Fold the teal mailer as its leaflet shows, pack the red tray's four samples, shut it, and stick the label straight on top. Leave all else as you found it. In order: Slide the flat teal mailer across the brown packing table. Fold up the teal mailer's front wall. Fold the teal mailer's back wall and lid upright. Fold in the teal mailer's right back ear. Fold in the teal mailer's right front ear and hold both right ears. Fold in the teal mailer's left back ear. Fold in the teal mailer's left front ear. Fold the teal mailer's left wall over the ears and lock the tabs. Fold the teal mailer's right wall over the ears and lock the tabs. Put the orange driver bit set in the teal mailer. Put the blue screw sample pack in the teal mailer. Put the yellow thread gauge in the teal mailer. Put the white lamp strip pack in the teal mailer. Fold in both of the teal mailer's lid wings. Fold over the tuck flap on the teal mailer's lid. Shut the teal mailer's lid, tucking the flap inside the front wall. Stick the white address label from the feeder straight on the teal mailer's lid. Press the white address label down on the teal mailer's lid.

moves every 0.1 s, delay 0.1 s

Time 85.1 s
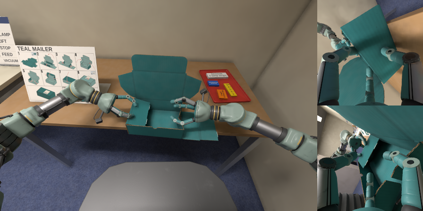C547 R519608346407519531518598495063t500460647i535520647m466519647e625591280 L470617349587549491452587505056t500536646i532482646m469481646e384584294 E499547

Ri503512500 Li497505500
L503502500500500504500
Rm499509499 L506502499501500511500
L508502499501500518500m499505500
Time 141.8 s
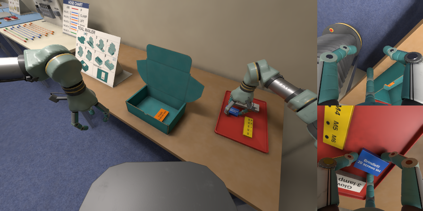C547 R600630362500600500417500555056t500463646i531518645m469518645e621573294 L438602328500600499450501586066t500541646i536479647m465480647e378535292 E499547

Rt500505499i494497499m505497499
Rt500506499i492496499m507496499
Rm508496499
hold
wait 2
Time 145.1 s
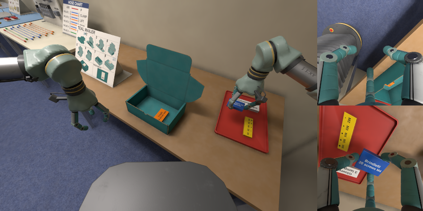C547 R588605348501600501416500555054t500465646i530518646m470518646e626561291 L438602327500600499450501586066t500541646i536479647m465480647e377534292 E499547

R454497445499501501500e502503497
R454497444e499505501
R454497446e492508508
R453497455499501500500
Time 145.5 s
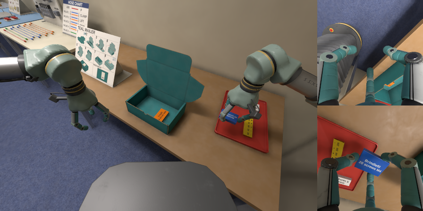C547 R571604328500600500417500556054t500465646i530518646m470518646e627563289 L438602328500600499450501586066t500541646i536479647m465480647e378534292 E499547

R451496468
R448497490
R446498510
R444498527
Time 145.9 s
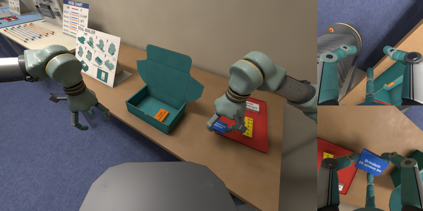C547 R555604322501600500417501556054t500465646i530518646m470518646e617566300 L438603328500600499450501586066t500541646i536479647m465480647e378535292 E499547

R443498535500501501500
R443498539
R443498539
R443498540e443490531
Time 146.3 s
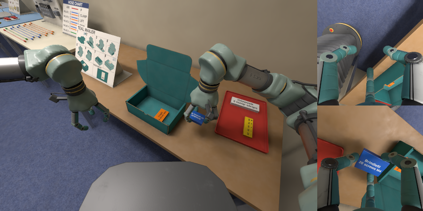C547 R538603333500600499418501557054t500465646i530518646m470518646e604566310 L438603327500600499450501586066t500541646i536479647m465480647e378535292 E499547

R443498540e441486528
R444498540e440487524
R444498540
R444498540501501500500i490498498
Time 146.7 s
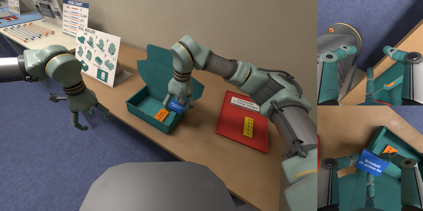C547 R517603348500600499418501557054t500465646i530518646m470518646e580561322 L438603327500600499450501586066t500541646i536479647m465480647e378535292 E499547

R444498540m509498498
R445498539
R447501538
R455511532501500501500
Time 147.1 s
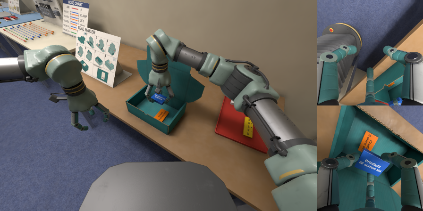C547 R501603360501600499418501558054t500465646i530518646m470518646e563558325 L438603327500600499450501586066t500541646i536479647m465480647e378535291 E499547

R465523526e446505497
R479539517e465518495
R490551509
R498554503
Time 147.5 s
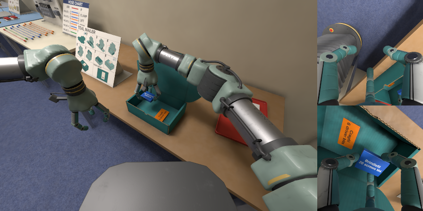C547 R489614369500600499418501558054t500465646i530519646m470518646e544560325 L438602327500600499450501586066t500541646i536479647m465480647e378534292 E499547

R501548500
R502536499i490497497
R501525498
R501514498
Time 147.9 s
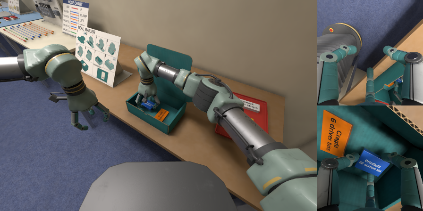C547 R489628369500600499418500558054t500465646i530518646m470518646e542569323 L438602327500600499450501586066t500541646i536479647m465480647e378534291 E499547

Ri491498498
hold
Rm509498498
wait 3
R502499499
R503499499
hold
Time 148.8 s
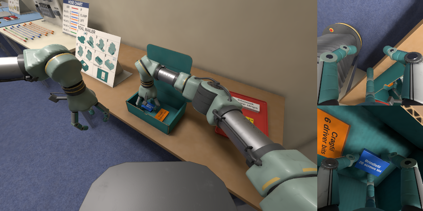C547 R489630369500600500418500558054t500465646i530518646m470518646e542571323 L438602327500600499450501586066t500541646i536479647m465480647e378534292 E499547

hold
Rt500502500
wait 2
Rt500501500i496499499m504499499
Rt500500499i499500500m501500500
Rt500499500i501501500m499501500
Rt500498500i502501500m498501500
Rt500498500
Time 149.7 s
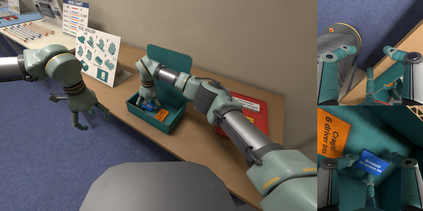C547 R489630369500600500418500558057t500464647i532519646m469519646e543571323 L438602327500600499450501586066t500541646i536479647m465480647e378534292 E499547

hold
Rt500496500i504503500m496503500
hold
Ri504503500m495503500
Ri503502500
hold
